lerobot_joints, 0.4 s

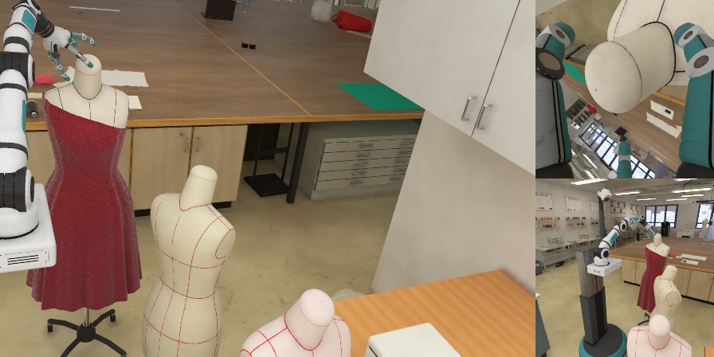R joints -81 45 41 -40 73 -29, 331 736 1486, 66 25 -71, -40 91 -5, 156, tips 0 -86 147, 82 -26 147, 50 69 147, -51 69 147, -82 -26 147. Torso joints 905. Camera 45 -1356 2149, 43 78 -46, 90 -41 15
{"j1.pos": -81.0, "j2.pos": 44.7, "j3.pos": 40.7, "j4.pos": -40.0, "j5.pos": 72.7, "j6.pos": -29.1, "grip.pos": 99, "thumb_x.pos": 0.0, "thumb_y.pos": -86.3, "thumb_z.pos": 147.2, "index_x.pos": 81.5, "index_y.pos": -26.4, "index_z.pos": 147.3, "middle_x.pos": 50.2, "middle_y.pos": 69.4, "middle_z.pos": 147.4, "ring_x.pos": -50.6, "ring_y.pos": 69.3, "ring_z.pos": 147.0, "little_x.pos": -81.8, "little_y.pos": -26.4, "little_z.pos": 147.0, "t1.pos": 904.8}

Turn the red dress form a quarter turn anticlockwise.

{"j1.pos": -78.8, "j2.pos": 49.2, "j3.pos": 39.3, "j4.pos": -40.5, "j5.pos": 69.9, "j6.pos": -29.0, "grip.pos": 80, "thumb_x.pos": 0.0, "thumb_y.pos": -73.1, "thumb_z.pos": 147.0, "index_x.pos": 65.4, "index_y.pos": -21.4, "index_z.pos": 147.1, "middle_x.pos": 40.6, "middle_y.pos": 56.4, "middle_z.pos": 147.3, "ring_x.pos": -40.6, "ring_y.pos": 55.7, "ring_z.pos": 146.8, "little_x.pos": -65.2, "little_y.pos": -21.3, "little_z.pos": 146.9, "t1.pos": 904.9}
